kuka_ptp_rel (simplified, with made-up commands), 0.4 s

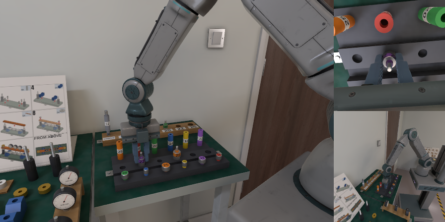R joints -19 39 10 109 -11 32 54, 491 219 32, 0 0 -100, -30 -95 0, 21. Torso joints 518. Base. Camera 12 471 392, 76 -55 -35, -59 -81 1

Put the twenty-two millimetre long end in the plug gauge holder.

PTP_REL {A1 3.08, A2 -5.95, A3 1.50, A4 -0.81, A5 1.75, A6 6.75, A7 -3.36}
GRIP(0.0)
